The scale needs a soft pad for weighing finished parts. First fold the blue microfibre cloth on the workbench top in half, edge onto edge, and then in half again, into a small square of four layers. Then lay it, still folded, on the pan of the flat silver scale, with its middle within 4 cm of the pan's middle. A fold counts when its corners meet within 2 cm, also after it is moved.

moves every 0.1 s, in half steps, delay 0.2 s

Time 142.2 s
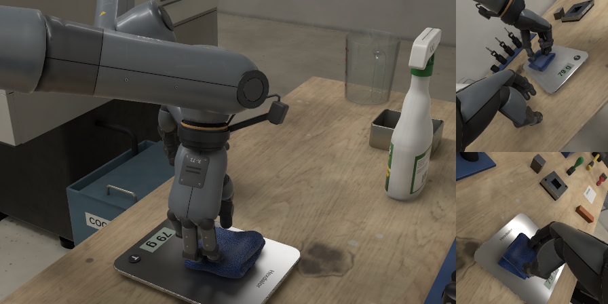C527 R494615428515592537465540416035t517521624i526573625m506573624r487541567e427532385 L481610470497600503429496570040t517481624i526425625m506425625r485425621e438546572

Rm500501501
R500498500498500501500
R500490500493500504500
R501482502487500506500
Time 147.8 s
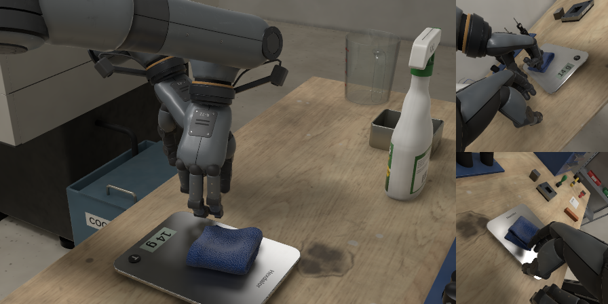C527 R493611447507598520469521407036t517521624i526573625m506573625r487541567e444528400 L481610470497600503429496570040t517481624i526425625m506425625r485425621e437546572

R498512501
R498508501
R496506499
R496506499
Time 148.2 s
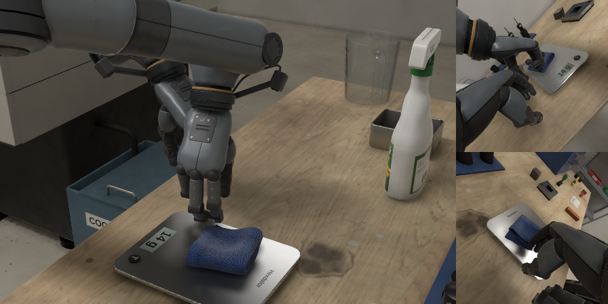C527 R493613447507598520469521407036t517521624i526573625m506573625r487541567e444529400 L482610470497600503429496570040t517481624i526425625m506425625r485425621e438546572

R496508499
R498508501
R498508501
hold
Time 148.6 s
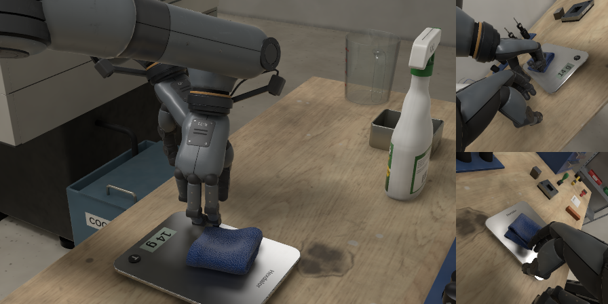C527 R492615447507598520469521407036t517521624i526573625m506573625r487541567e445530400 L481610470497600503429496570040t517481624i526425625m506425625r485425621e438546572

R500490500
R501476496
R505466475492502502500
R509462449485504507500
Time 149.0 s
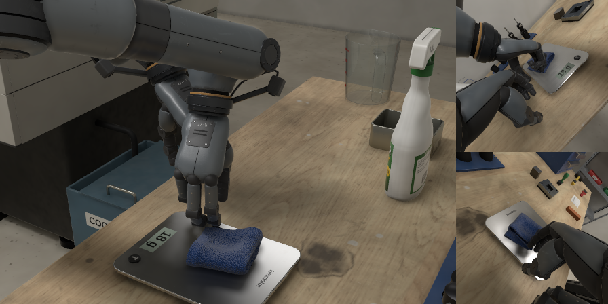C527 R492614447507598520469521407036t517521624i526573625m506573625r487541567e444530400 L482610470497600503429496570040t517481624i526425625m506425625r485425621e437546572

R504468427483504507500
R496478422485504505500e475490481
R496488449490504503500
R496494482
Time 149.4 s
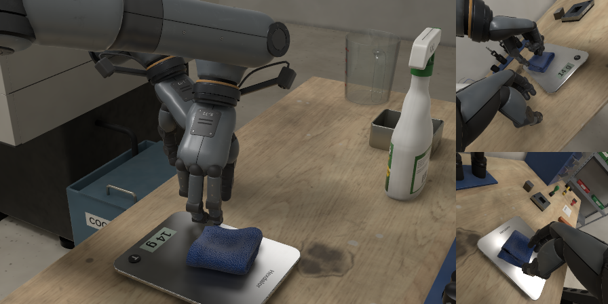C527 R493607435503599510466510407036t517521624i526573625m506573625r487541567e441528398 L482610470497600503429496570040t517481624i526425625m506425625r485425621e437546572

R500498500498500501500
hold
R501502502502500499500
R494506500511498496500
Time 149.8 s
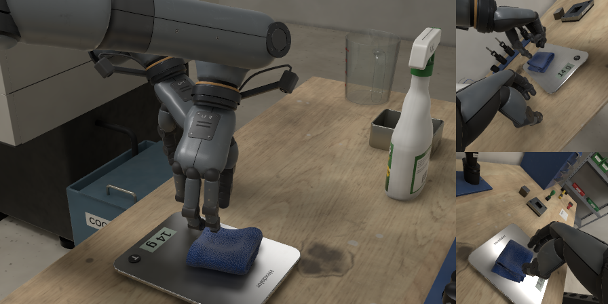C527 R493606430502600507464507407036t517521624i526573625m506573625r487541567e439527396 L482610470497600503429496570040t517481624i526425625m506425625r485425621e438546572

R489512499524496490500
R489514499530496488500
R489514499530496488500
R492516500524496490500
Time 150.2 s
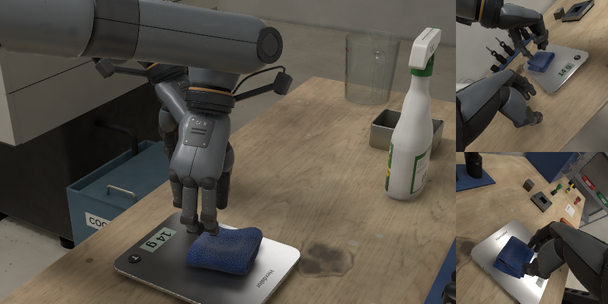C527 R492608431507598519467520408036t517521624i526573625m506573625r487541567e435528392 L482610470497600503429496570040t517481624i526425625m506425625r485425621e437546572

R496516499519498494500
R499512498513500496500
R499510498510500497500
R499506498506500498500
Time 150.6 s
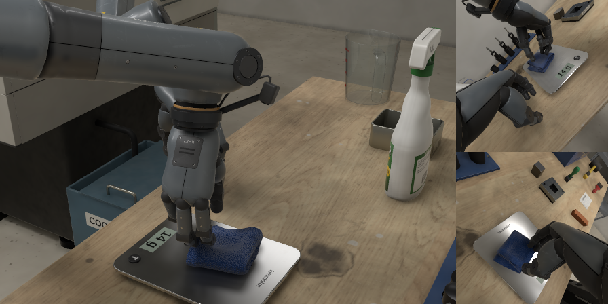C527 R491611431512593535470537412036t517521624i526573625m506573625r487541567e427530386 L481610470497600503429496570040t517481624i526425625m506425625r485425621e438546572

hold
hold
R498502501502500499500
R497504499
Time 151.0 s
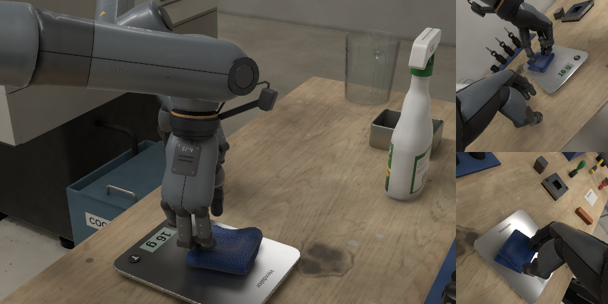C527 R491612431513591539471541414036t517521624i526573625m506573625r487541567e425531384 L482610470497600503429496570040t517481624i526425625m506425625r485425621e437546572

R497504497502500499500
R498504494
R498502494
R497500497
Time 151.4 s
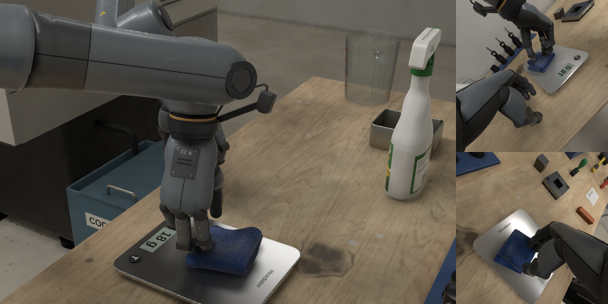C527 R490613431513591540471542414036t517521624i526573625m506573625r487541567e424531384 L482610470497600503429496570040t517481624i526425625m506425625r485425621e437546572

R497500499
hold
hold
hold
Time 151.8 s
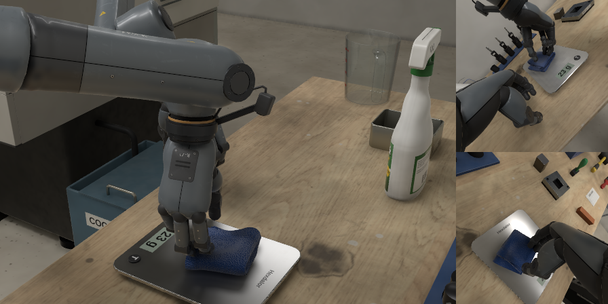C527 R490613430513591540471542414036t517521624i526573625m506573625r487541567e423531384 L482610470497600503429496570040t517481624i526425625m506425625r485425621e437546572

R501498502
R501496504498500501500
R502488506490500503500
R504482507483500505500
R508482506473502508500
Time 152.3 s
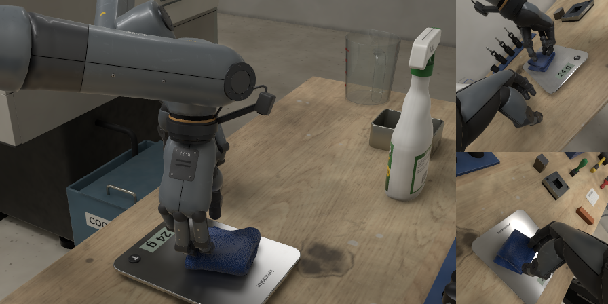C527 R490612430513591539471541414036t517521624i526573625m506573625r487541567e425531384 L481610470497600503429496570040t517481624i526425625m506425625r485425621e438546572

R511484501468504512500
R511480494466504513500
R510476491468502512500
R505484494479500507500
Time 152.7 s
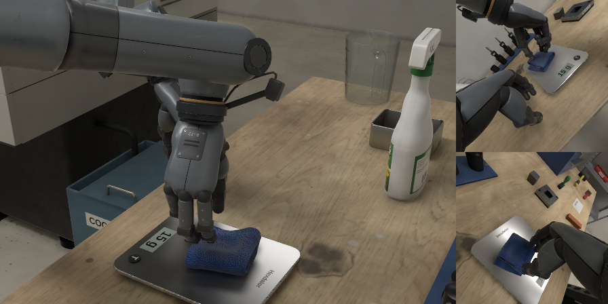C527 R492609430508597522468524408036t517521624i526573625m506573625r487541567e432529390 L481610470497600503429496570040t517481624i526425625m506425625r485425621e438546572

hold
hold
hold
hold
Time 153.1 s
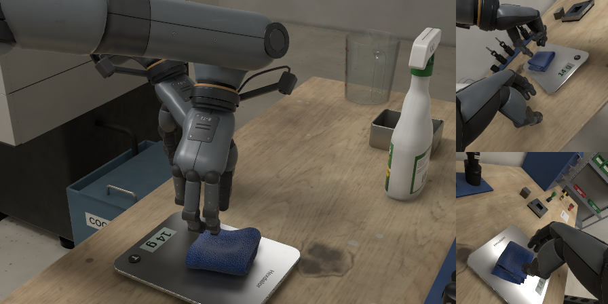C527 R493606429503600506466507406036t517521624i526573625m506573625r487541567e438528395 L482610470497600503429496570040t517481624i526425625m506425625r485425621e437546572

hold
R499500498
hold
hold
hold
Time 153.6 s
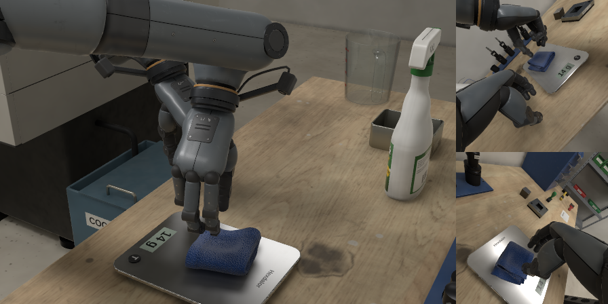C527 R493606428503600507466507406036t517521624i526573625m506573625r487541567e438528394 L482610470497600503429496570040t517481624i526425625m506425625r485425621e438546572

hold
R496482499500492500500t500495500i500505500m500504500 L504484511500498500500
R488462495500486500500t500492500i501507500m500507500 L509466522500494500500
R471448488500484500500 L515456539500492500500
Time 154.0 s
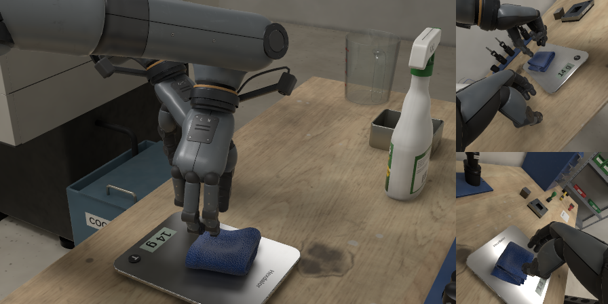C527 R493606428503600507467507406036t517521624i526573625m506574625r487541567e438528394 L482610470497600503429496570040t517481624i526425625m506425625r485425621e438546572

R458444480502482499500 L519454555500492500500
R448448474503482501500 L525456566500492500500e476470545
R443454472501484502500 L528462569500492500500
R440460471500484500500 L530470570500492500500
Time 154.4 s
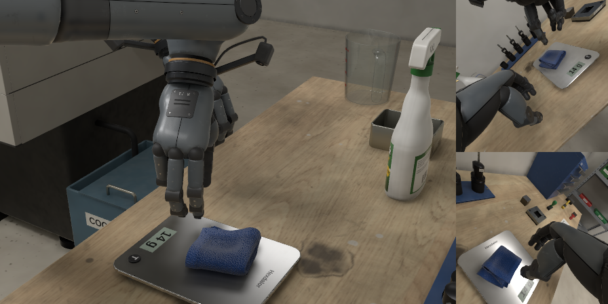C527 R486595425502600508480508402050t517513624i527580625m506580625r487541567e429527388 L486600480497600502425497566040t517481624i526425625m506425625r485425621e435542578

R440464471500484500500 L530476570500494500500
R448474474501484502500 L526482561500494500500
R460482481501486502500 L518488545500494500500
R480490490 L510494524
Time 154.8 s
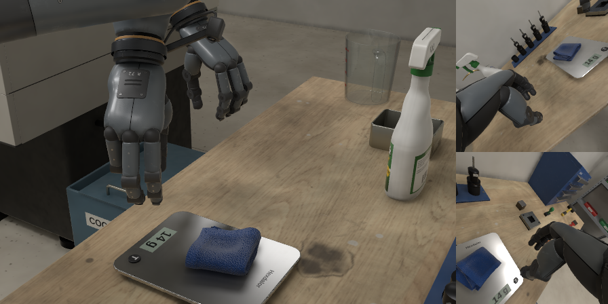C527 R473586418501600509492509401050t517513624i527580625m506580625r487541567e412530380 L492594495498600502421497562040t517481624i526425625m506425625r485425621e429538587

R495498497 L504498507
hold
hold
hold
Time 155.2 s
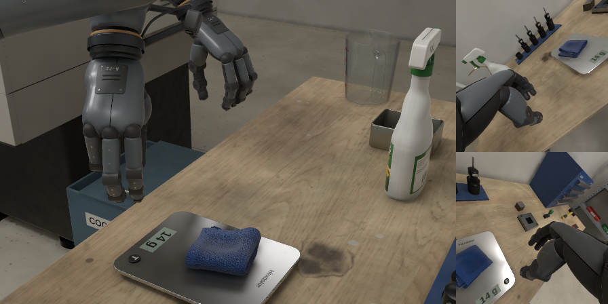C527 R469584416500600509497509400051t517513624i527580625m506580625r487541567e405533377 L494593500497600502420497560040t517481624i526425625m506425625r485425621e427538591

hold
hold
hold
hold
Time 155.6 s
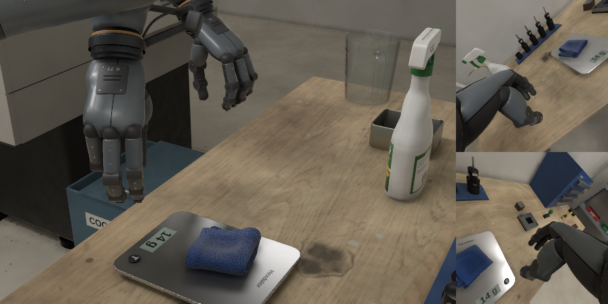C527 R469584416500600509497509400051t517513624i527580625m506580625r487541567e406533377 L494593500497600502420497560040t517481624i526425625m506425625r485425621e427538591

hold
hold
hold
hold
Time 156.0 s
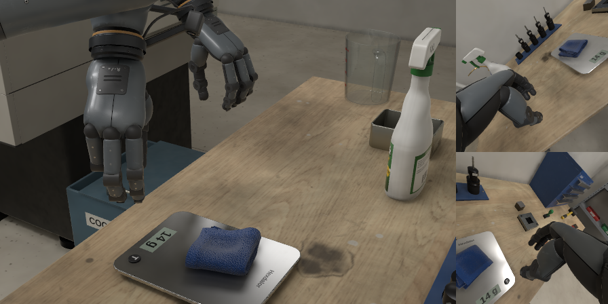C527 R469584416500600509497509400051t517513624i527580625m506580625r487541567e406533377 L494593500497600502420497560040t517481624i526425625m506425625r485425621e427538591

hold
hold
hold
hold
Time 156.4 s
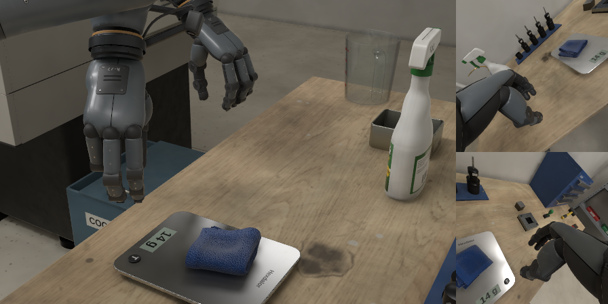C527 R469584416500600509497509400051t517513624i527580625m506580625r487541567e406533377 L494593500497600502420497560040t517481624i526425625m506425625r485425621e427538591

done
